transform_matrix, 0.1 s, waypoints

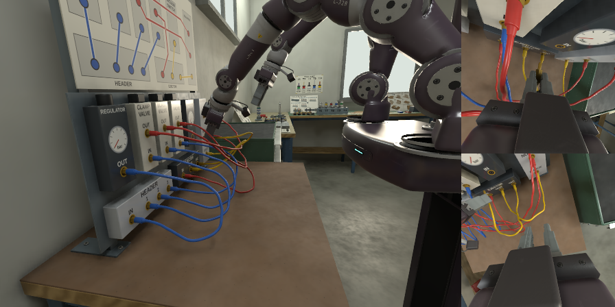R 432 -270 298, 43 4 -90, -13 -99 -10, 25. L 581 -100 195, 45 -36 -82, 1 -91 41, 11. Base. Camera 334 647 330, 22 -94 -25, -98 -21 -4
right matrix: 0.894 -0.128 0.430 0.432 -0.159 -0.986 0.038 -0.270 0.420 -0.103 -0.902 0.298; gripper: 0.025
left matrix: 0.895 0.009 0.445 0.581 0.189 -0.913 -0.363 -0.100 0.403 0.409 -0.819 0.195; gripper: 0.011
base: 0.000 0.000 0.000

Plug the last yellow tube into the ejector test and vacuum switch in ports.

right matrix: 0.894 -0.128 0.430 0.433 -0.159 -0.986 0.039 -0.271 0.419 -0.103 -0.902 0.297
left matrix: 0.894 0.007 0.448 0.585 0.190 -0.912 -0.364 -0.107 0.406 0.411 -0.817 0.195; gripper: 0.000
